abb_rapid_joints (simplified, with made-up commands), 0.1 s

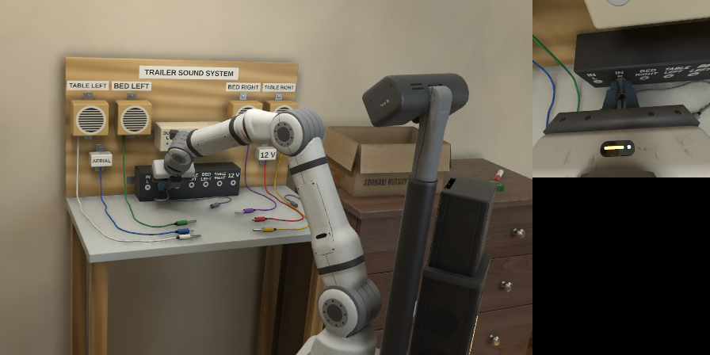R joints 15 23 92 -40 29 56, 704 -243 54, 53 -46 -71, -66 -75 0, 12. Torso joints 255. Base. Camera -257 1293 686, 37 -88 -31, -91 -41 9
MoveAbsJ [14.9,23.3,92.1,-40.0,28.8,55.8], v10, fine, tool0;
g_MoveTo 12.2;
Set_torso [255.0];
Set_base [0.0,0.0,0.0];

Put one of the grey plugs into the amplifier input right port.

MoveAbsJ [14.9,23.1,92.5,-40.2,28.7,56.1], v20, fine, tool0;
g_MoveTo 28.2;
Set_base [-0.1,0.0,0.0];
